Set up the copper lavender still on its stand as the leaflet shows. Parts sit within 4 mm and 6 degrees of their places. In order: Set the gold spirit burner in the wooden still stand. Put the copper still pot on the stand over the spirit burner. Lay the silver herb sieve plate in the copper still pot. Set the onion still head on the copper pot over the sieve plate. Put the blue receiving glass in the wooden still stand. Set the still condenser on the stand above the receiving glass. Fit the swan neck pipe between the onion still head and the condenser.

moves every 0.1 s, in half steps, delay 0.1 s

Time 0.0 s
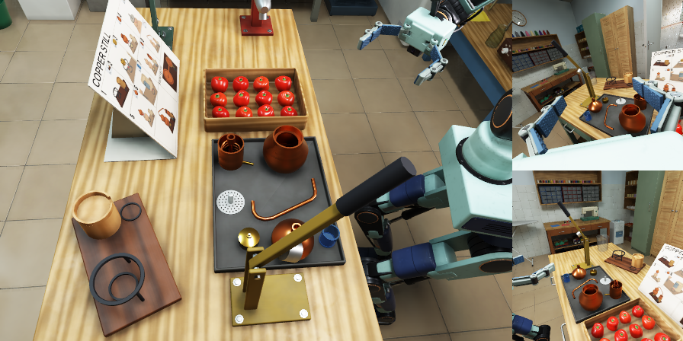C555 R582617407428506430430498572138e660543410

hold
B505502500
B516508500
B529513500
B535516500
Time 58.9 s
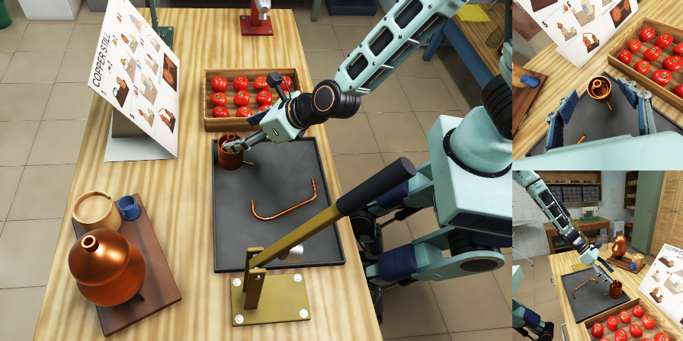C555 R507663391442574533550501587092e594538374

R483552508
R482556510
R483554508
R485546509
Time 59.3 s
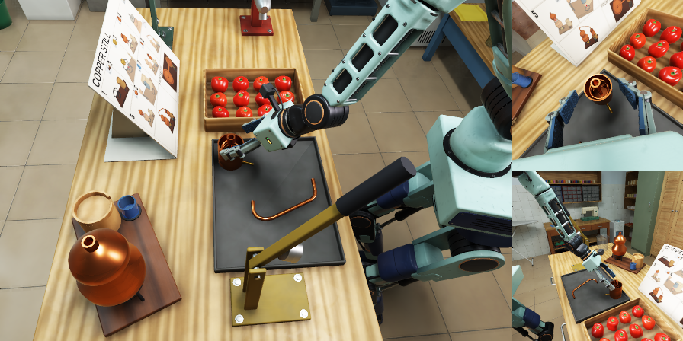C555 R503675393442575533550501587092e583546377

R489534507
R492522505
R496510502
hold
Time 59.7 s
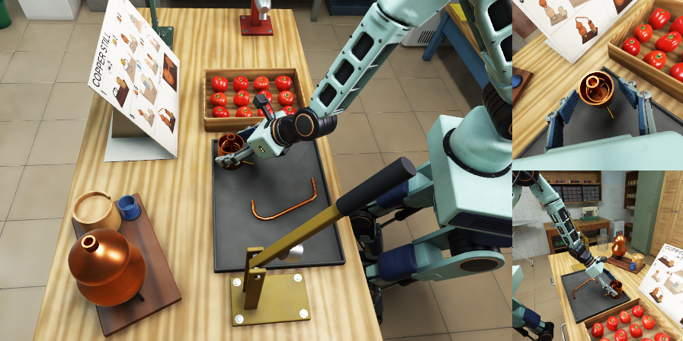C555 R501681394442574533550501587092e578550378

R501500498
R501500498500500500465
hold
hold
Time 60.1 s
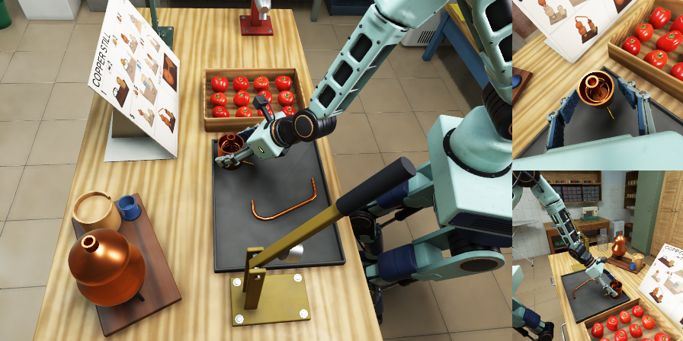C555 R501681394442574533550501586085e578550378

hold
hold
hold
hold
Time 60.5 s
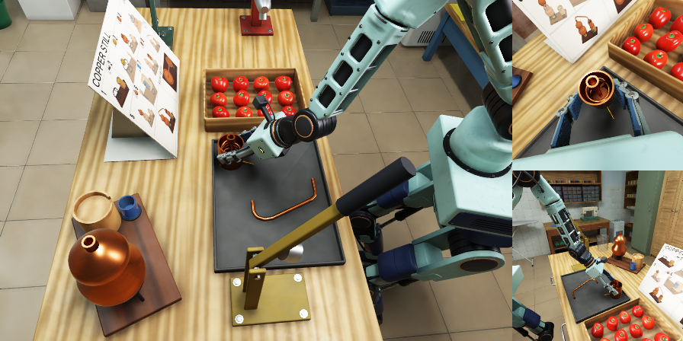C555 R501681394442574533550501587065e578550378

hold
R498480499
R493456496500498500500
R480434487500494500500
R464424478500490500500
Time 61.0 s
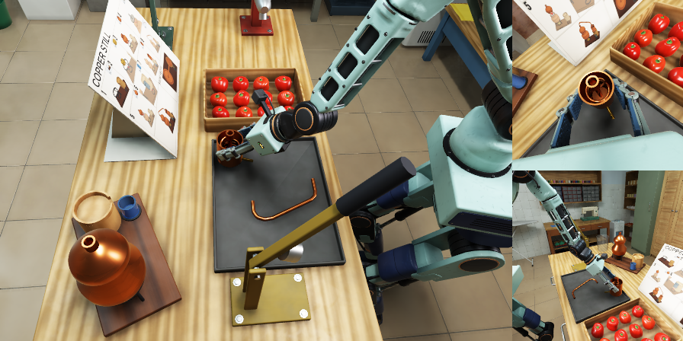C555 R499673393441575532548501588065e583545377

R445434463502486501500
R429448451502480501500
R422466444502478501500
R416470442500476500500
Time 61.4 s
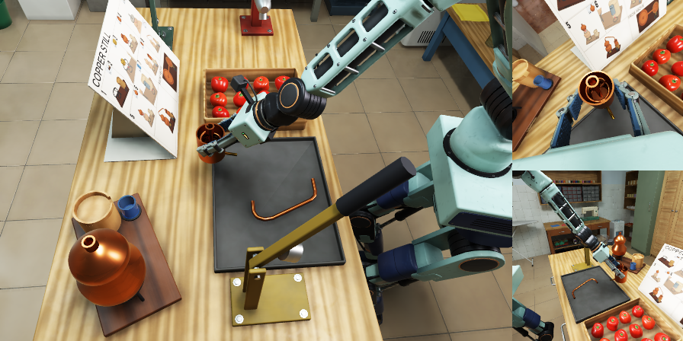C555 R487662385438575525537500593065e587543373

R419474445500474500500
R418470442501474503500
R417472441501474503500
R416474442500474500500
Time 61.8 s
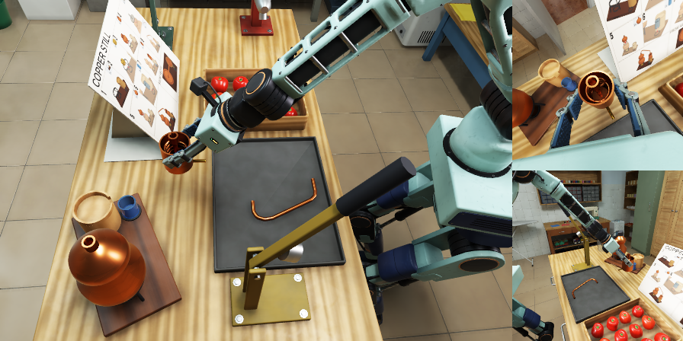C555 R469657372434574513520500598065e581547372

R416474445500474500500
R416472442499474502500
R418474442499474502500
R418474442499474502500
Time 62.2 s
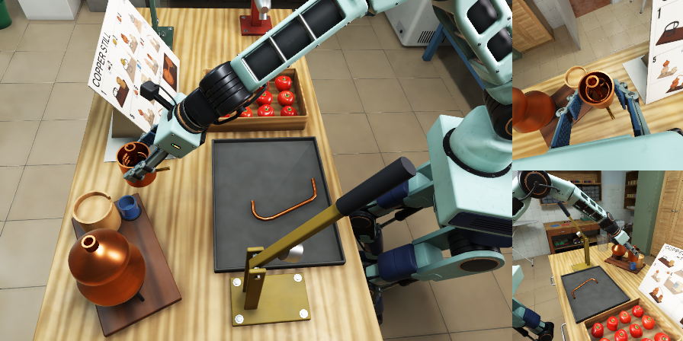C555 R448650357434575499498500600065e569560385

R417478444498474503500
R422486447498476503500
R439508457501482503500
R459530472501488503500
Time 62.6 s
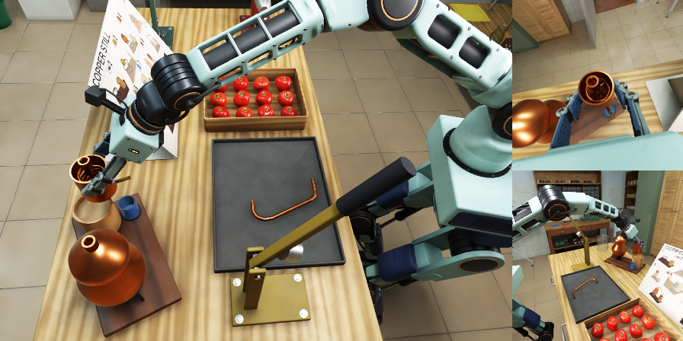C555 R432648346435575488482500598065e558579386

R477540483
R491536492501496503500
R498520496
R500506500500500500500
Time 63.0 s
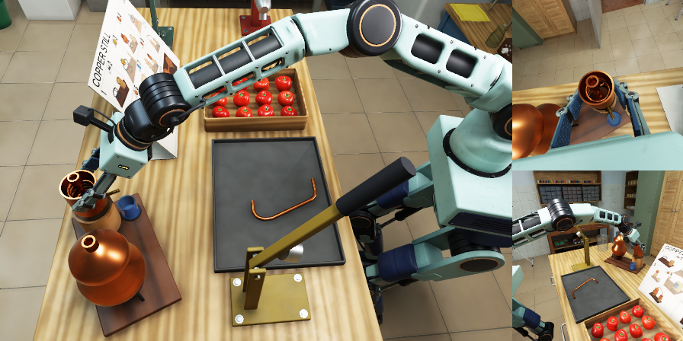C555 R429656344434574485478500598065e555586385

hold
hold
R502500501
hold
hold
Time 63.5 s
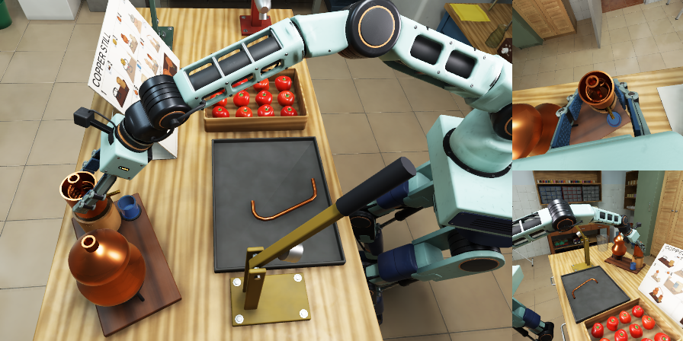C555 R429656344434574485479500598065e555586385

hold
R500504500
R502512501499500502500
R503516499
R500514500
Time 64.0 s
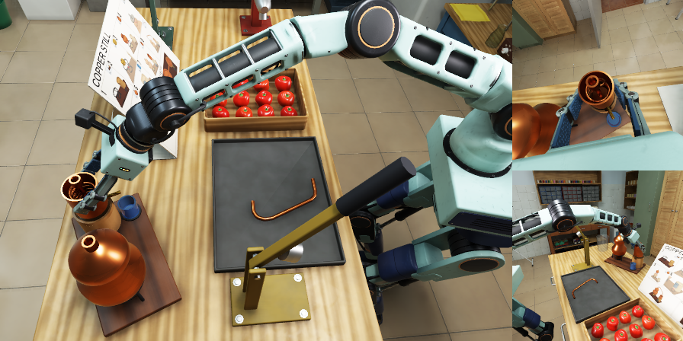C555 R429657344434574485479500598065e555586385

R501514498
R501514498
hold
hold
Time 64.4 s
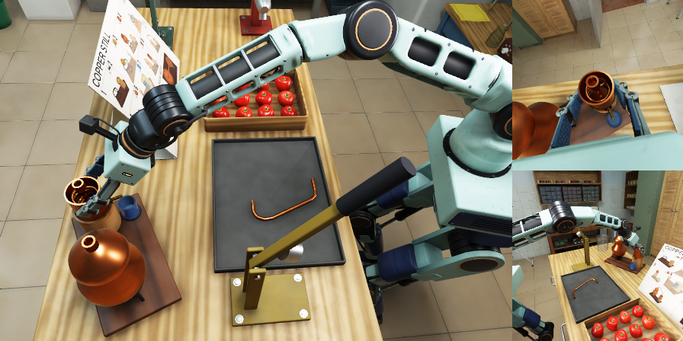C555 R429661344434574485479500598065e555587385

R502500501
hold
hold
R499500502500500500516
hold
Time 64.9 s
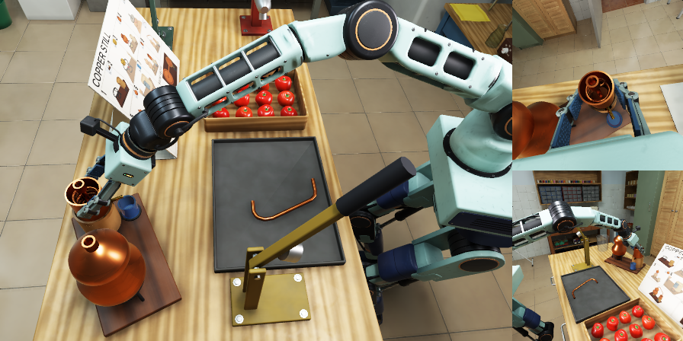C555 R429661344434573485479501598065e555587385

hold
hold
hold
hold
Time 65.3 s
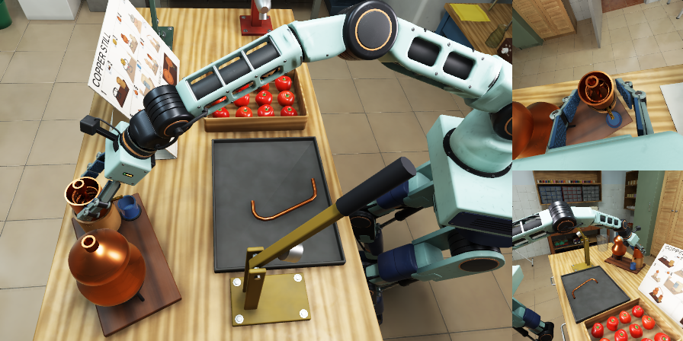C555 R429661344434573485479501598081e555587385

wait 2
R509480501
R521458504
R540436508501498498500
R559432511500498496460
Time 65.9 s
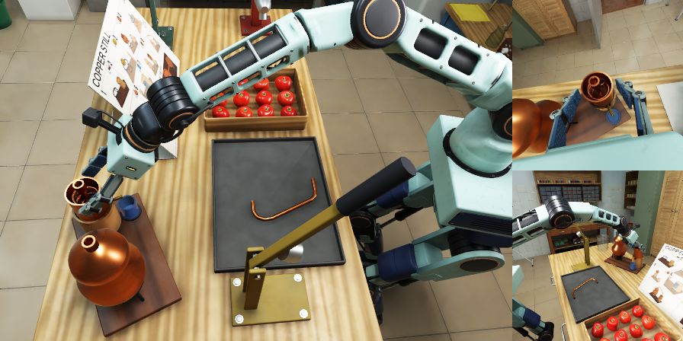C555 R432655345434573485478500598081e557583386

R581444513500496496460
R599468512500492496460
R606496512501492494460
R606516512503492492469e557436519
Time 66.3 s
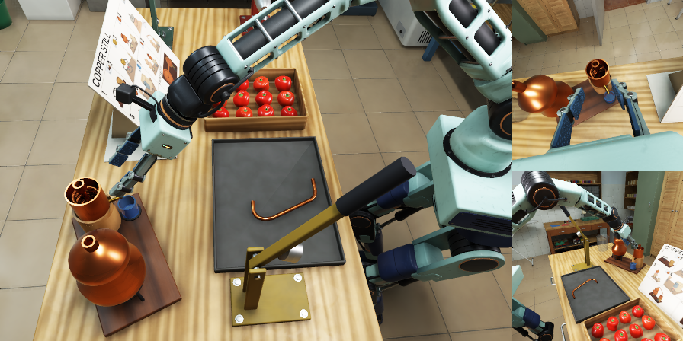C555 R451645347436575483475500597056e568564394

R604526511503490492500e555444513
R604530511501490494500
R606532512501490494500
R605532509503490492500
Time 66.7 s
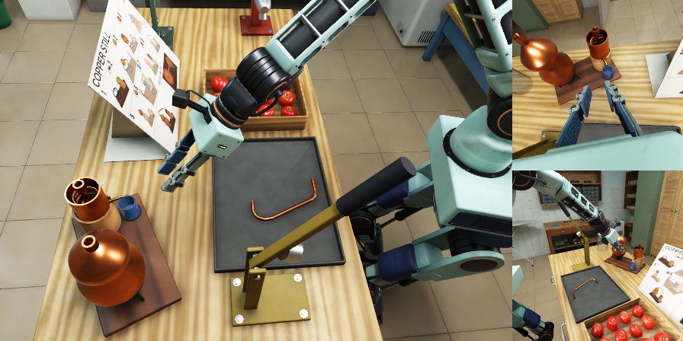C555 R477651350440578480467500595031e584547396

R604530511503492492500
R604532511501492491500
R607532510503490492500
R604532511503490492500
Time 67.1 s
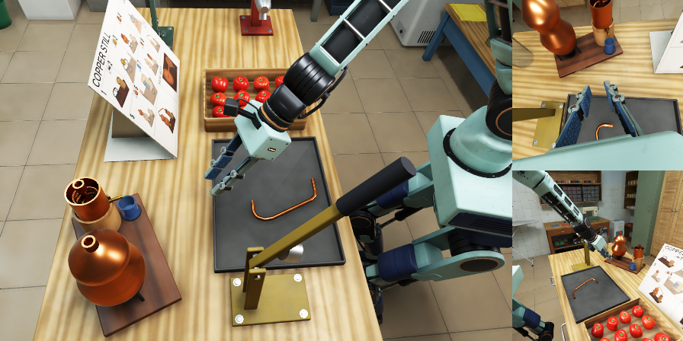C555 R497657353445580478462500593031e592541395

R606532508503490492500
R605534509501492494500
R606536508501490494500
R600536506503490492500
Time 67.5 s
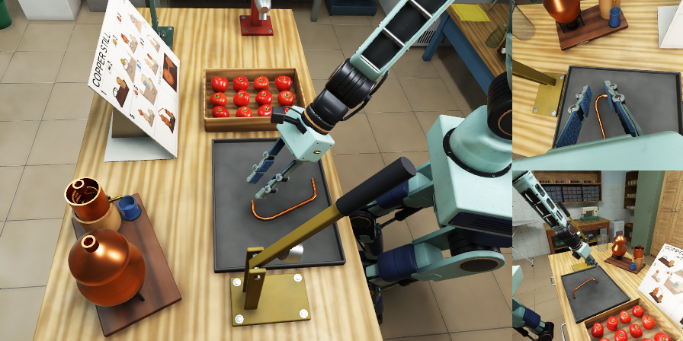C555 R520663355449582475456500590031e603534387

R584554505503492492500e494500480
R559568499501494494500
R528564496
R509548496
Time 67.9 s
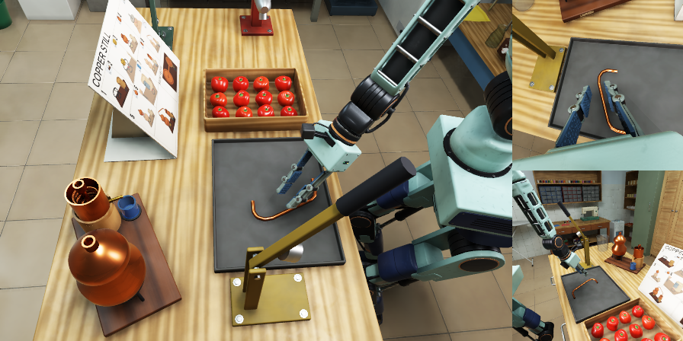C555 R536675356454585474451501587031e602533381

R499524497
R498508499
hold
hold
R500500500
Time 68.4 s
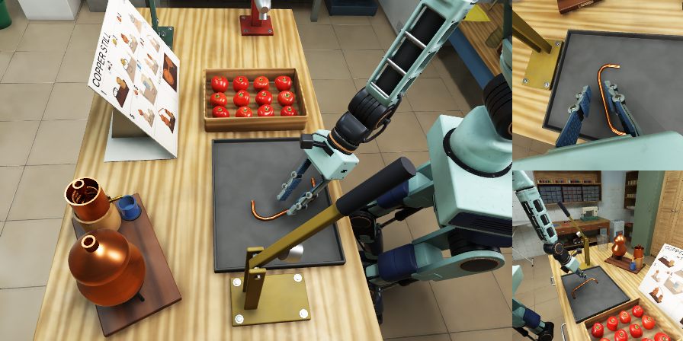C555 R536680356454585474451501587031e595537379

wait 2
R493516500
R487532501499498502500
R486540500
R488538497
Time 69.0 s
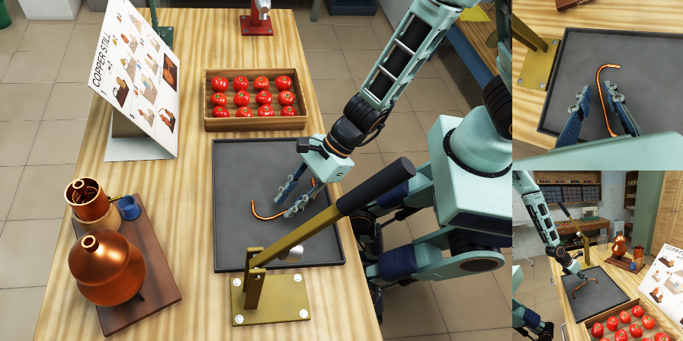C555 R534685356454585473451501587031e588541378

R492532495
R495522497
R496510500
hold
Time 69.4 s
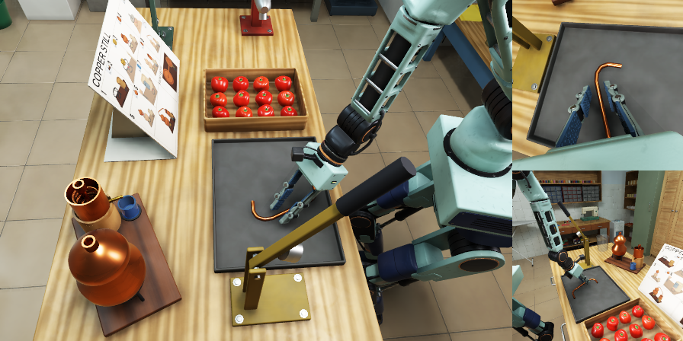C555 R533690355453584473451501587031e584545376

R498508499501500498490
R498508499501500498490
R497508501500500500490
R498508499500500500490
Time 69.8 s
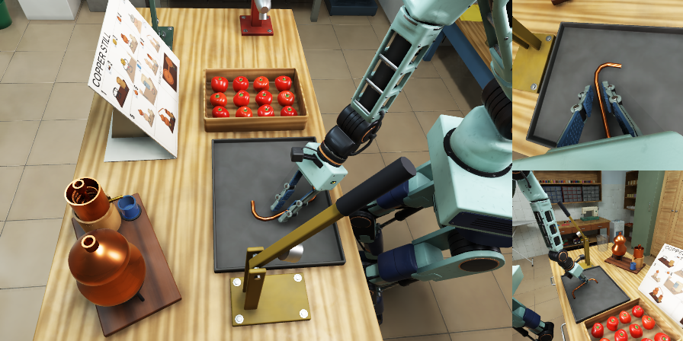C555 R532690355454585473451500587022e584545375

R498506499500500500490
R498506499501500498484
hold
hold
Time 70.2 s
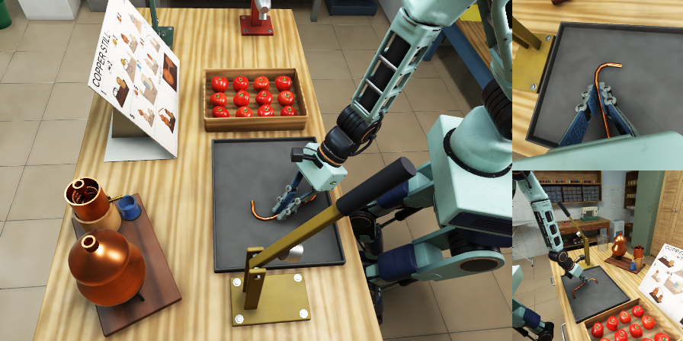C555 R532690355454585474451500587009e583545375

hold
hold
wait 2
R498482499500500500500
R497458498497500501500
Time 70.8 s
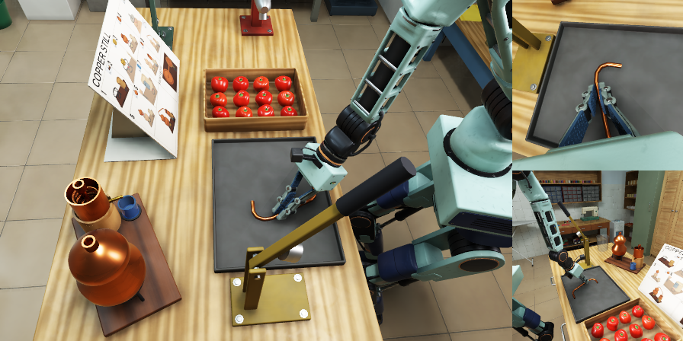C555 R532690355454585474451500587008e585544376

R489432491491498499500
R480418487488498497500
R468426487483498497500e549478576
R463442484479498496500e525498581
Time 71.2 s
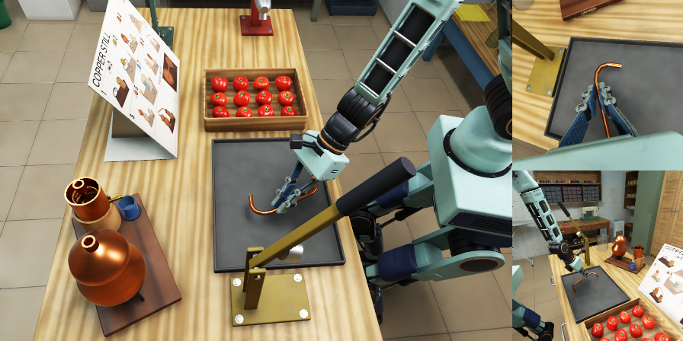C555 R529675353455583468450506586008e597537387

R458452481476496497500e508508562
R451450476472496496500e497510531
R448450470467496493500
R444450469465496492500
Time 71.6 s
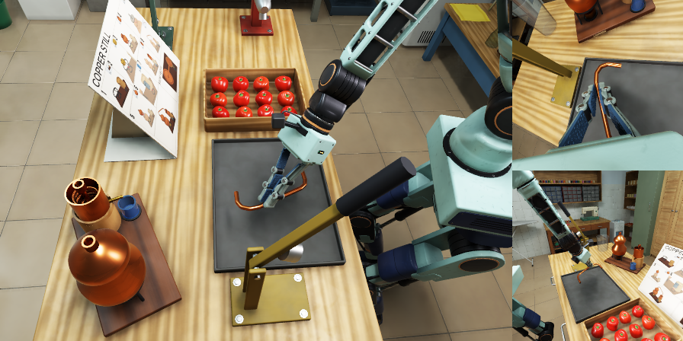C555 R519663348459577451448525582008e597539396

R444450469464496494500
R445450470462496493500
R445450470462496493500
R445452470464496494500
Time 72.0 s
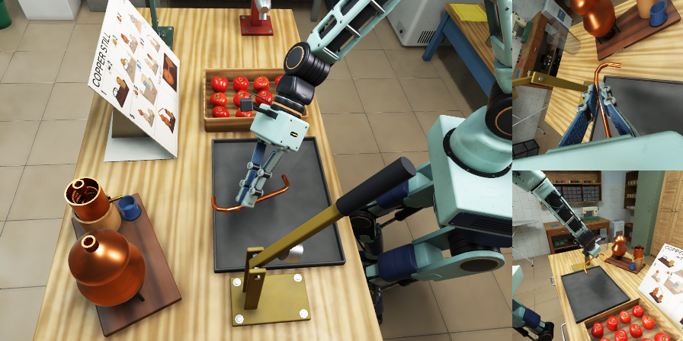C555 R507652341466563430448549570008e589545400

R445450470464498494500
R446450469464498494500
R445450468461498494500
R445452468461496494500
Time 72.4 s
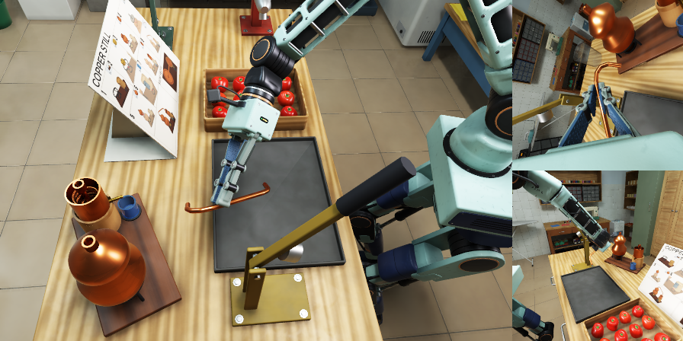C555 R495641334471544415450569552008e580554404

R444450472462496493500
R445448470464498494500
R444448469464498494500
R444448469462498493500
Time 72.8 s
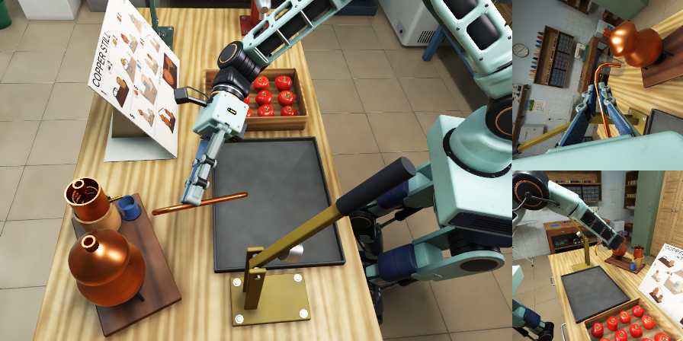C555 R485631329476523406452582532008e572564406

R442450468462498493500
R442448468464498494500
R442448468464498494500
R447470472467498493500
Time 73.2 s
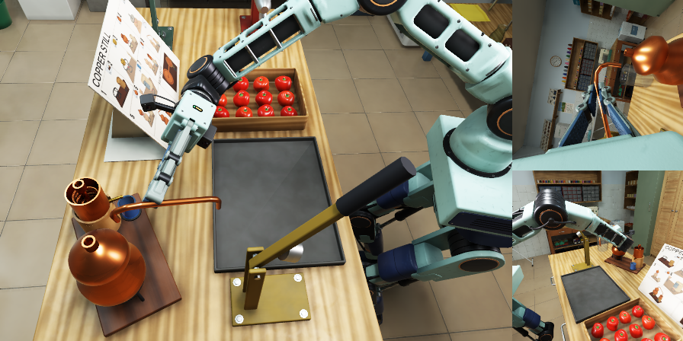C555 R472620322480497402456590507008e562580405

R455500477473500495500
R472526485482502496500
R488536493
R497528498497500501500
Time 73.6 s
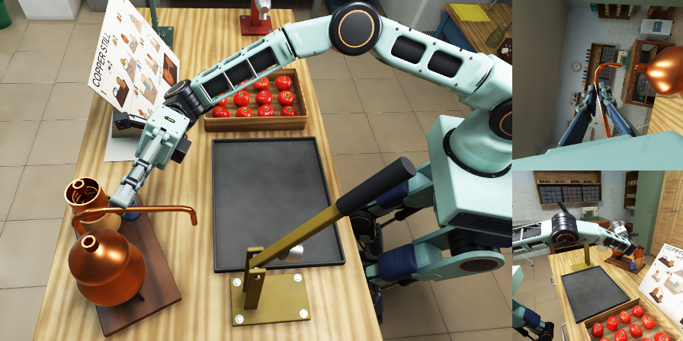C555 R462620317480478404460591487008e554599399

R500512500500500500500
hold
hold
hold
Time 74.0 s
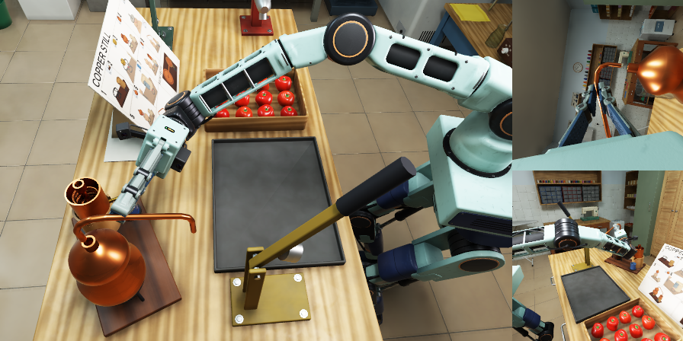C555 R462622317480478405460591487008e554600399

R501508503
R504516505502498501500
R502518504
R501518503
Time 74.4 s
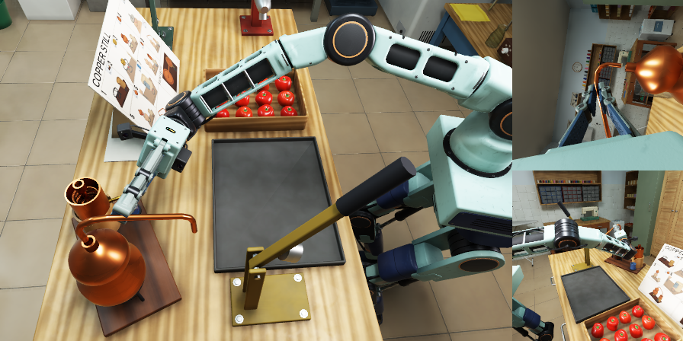C555 R463624318481479404460591488008e554602399

R500518500
R500516500
R500510500
hold
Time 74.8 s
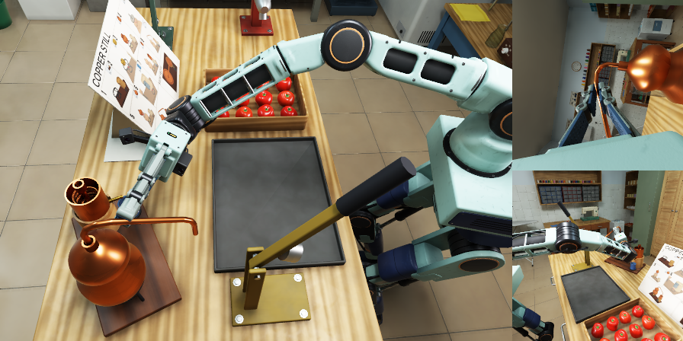C555 R462628318481478404460591488008e553604399

hold
hold
R501508498
R501514498499500497500
R501512498
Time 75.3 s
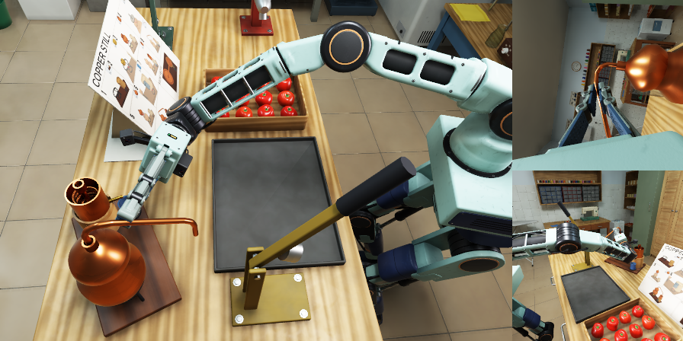C555 R463629318481479404460591488008e553605399

hold
hold
R500500500500498500533
hold
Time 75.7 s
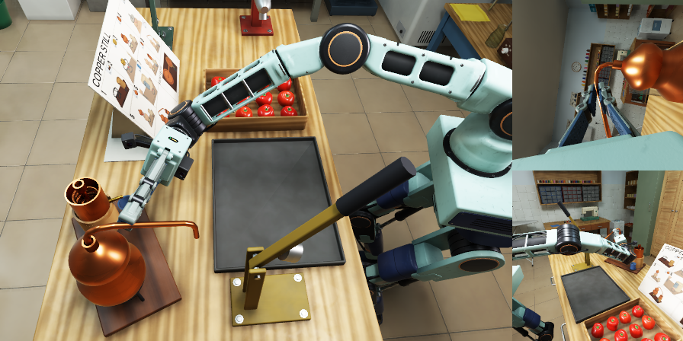C555 R463630318481478404461591487008e553605399

R501500498500500500500
hold
hold
hold
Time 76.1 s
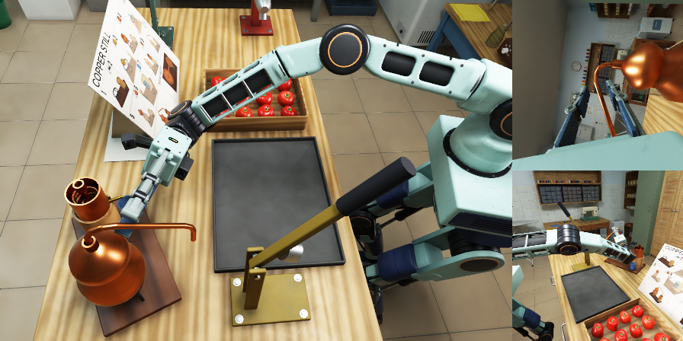C555 R463630317481478404461591487041e553606399

hold
hold
R503504521
R507508538503500502500
R508502536516504505500
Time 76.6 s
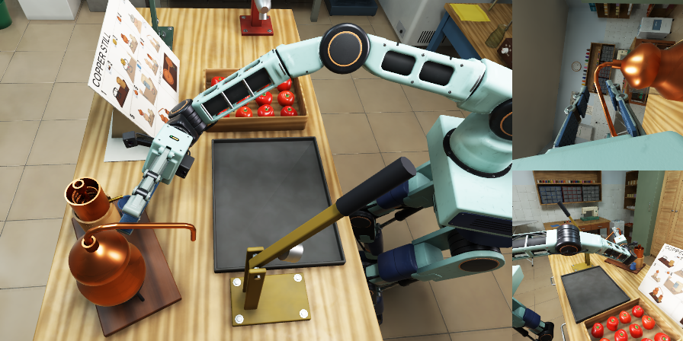C555 R463631321481479404460591488041e554605401

R505492518530506509460
R505484503538506512460
R504484498542506512460
R505482496544508513500
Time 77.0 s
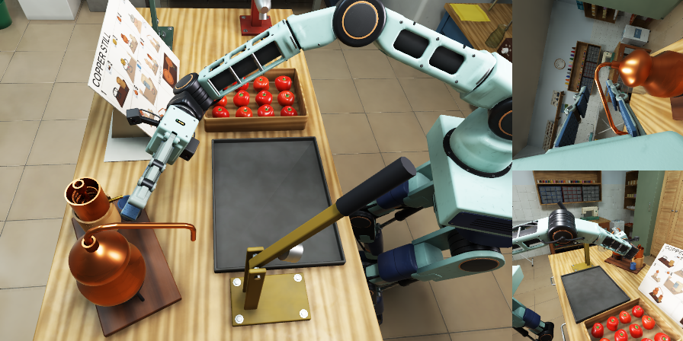C555 R464629323477499403454588509041e557592403

R505482496544508513500
R503482495542508512463
R503482495542508512500
R504484493542508512500
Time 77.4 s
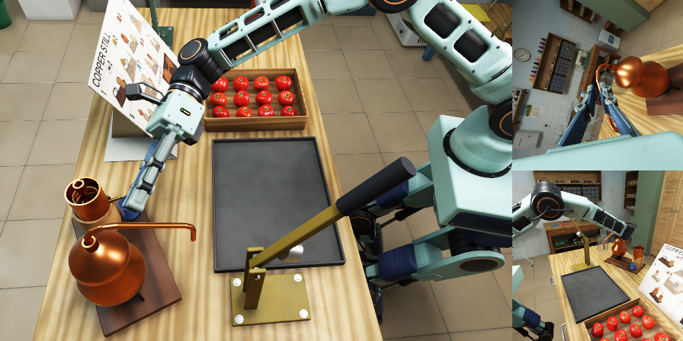C555 R465625322470527408447575539005e564572399

R506488490539508510500
R510494485534506510500
R514498481532506509500
R515500479531506510500
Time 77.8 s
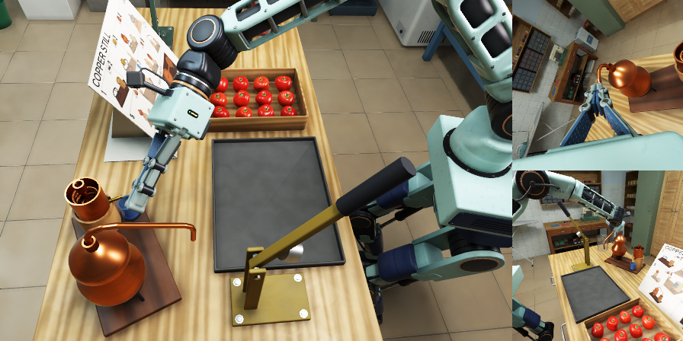C555 R467623320462548421445557561000e572557390

R515498479531506510500
R515500479532506509500
R514500478532506509500
R515498476531506510500
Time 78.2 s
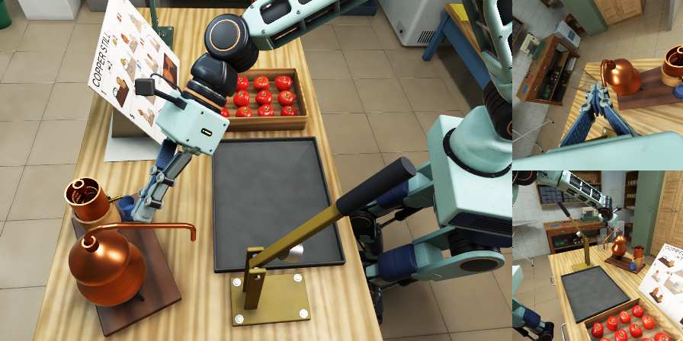C555 R471623315455562436444537575000e580548380

R515498479530506509500
R515504479531506507500
R510510480530506509500
R505526484524504508500
